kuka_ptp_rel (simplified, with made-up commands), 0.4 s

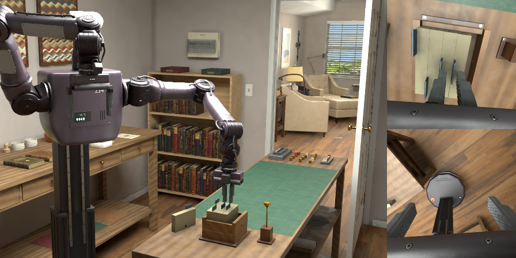R joints 155 21 -124 101 -77 57 157, 431 -111 1415, 0 0 -100, 0 -100 0, 110. L joints 76 87 -101 98 -65 -4 -136, 362 483 1008, 0 -1 -100, 83 55 0, 15. Torso joints 929. Base. Camera 1807 -640 1650, -82 54 -19, 55 84 1

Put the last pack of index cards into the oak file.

R: PTP_REL {A1 -0.17, A2 -0.24, A3 -0.12, A4 -0.32, A5 0.04, A6 0.03, A7 -0.13}
L: PTP_REL {A1 -2.60, A2 8.64, A3 1.34, A4 11.92, A5 0.75, A6 -3.05, A7 42.51}
L: GRIP(24.3)
